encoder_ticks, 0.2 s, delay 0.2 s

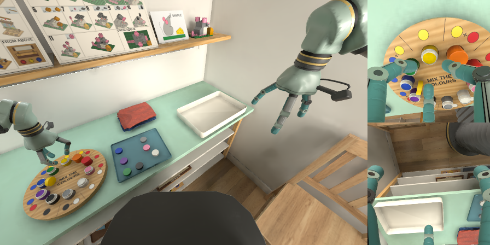R joints 110 56 -82 108 -125 141 91, 424 -305 1114, 0 0 -100, 0 100 0, 142, tips 0 -82 147, 71 41 147, -71 41 147. L joints 78 75 -85 82 -127 108 -70, 420 562 873, -10 2 -99, 73 -68 -9, 44, tips 0 32 146, 25 -14 145, -25 -15 145. Torso joints 342. Base. Camera 108 0 1380, 72 -1 -69, -1 -100 0
3305,2690,1115,3280,621,3656,3084,142,0,-82,147,71,41,147,-71,41,147,2940,2900,1080,2980,602,3279,1248,44,0,32,146,25,-14,145,-25,-15,145,342,0,0,2048

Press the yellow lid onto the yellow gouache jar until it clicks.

3305,2690,1115,3280,621,3656,3085,142,0,-82,147,71,41,147,-71,41,147,2989,2898,1008,3048,534,3392,1062,54,0,35,146,30,-17,146,-31,-18,146,342,0,0,2048
